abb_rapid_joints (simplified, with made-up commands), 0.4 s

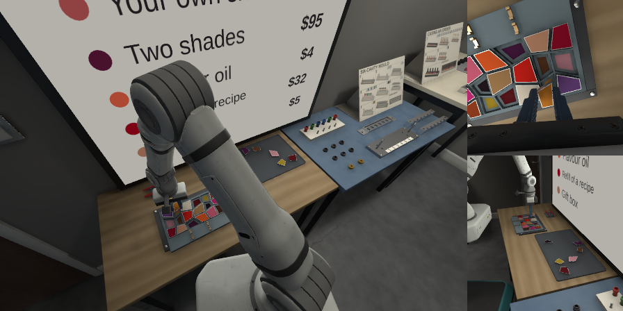R joints -40 38 119 -1 23 35, 410 294 54, 1 -1 -100, -11 99 -1, 23. Torso joints 484. Base. Camera 1 137 774, 66 -11 -74, -17 -99 0
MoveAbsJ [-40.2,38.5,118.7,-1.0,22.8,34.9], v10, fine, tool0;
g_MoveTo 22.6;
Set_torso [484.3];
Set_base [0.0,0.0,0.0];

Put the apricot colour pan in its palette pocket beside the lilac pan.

MoveAbsJ [-40.8,40.4,117.8,-0.8,21.9,32.7], v40, fine, tool0;
g_MoveTo 0.3;
